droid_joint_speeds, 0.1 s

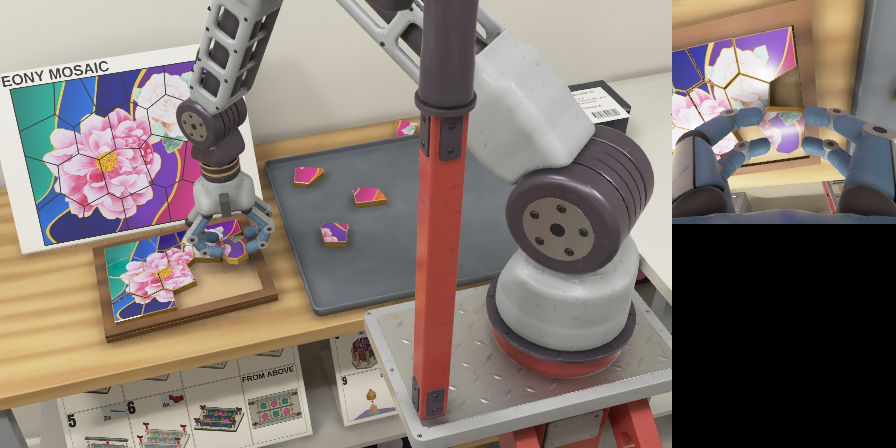R joints -41 47 108 -1 26 137, 625 351 45, 0 0 -100, -10 -99 0, 39, tips 19 -28 130, 18 27 131, -18 27 131, -18 -23 130. Torso joints 516. Base. Camera -400 414 903, 76 -17 -63, -25 -97 -4

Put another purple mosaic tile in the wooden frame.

[-0.19, 0.06, -0.12, 0.00, -0.01, 0.54, 0.81, 0.000, 0.000, 0.000, 0.000, 0.000, 0.000, 0.000, 0.000, 0.000, 0.000, 0.000, 0.000, 0.000, 0.000, 0.000, 0.00]
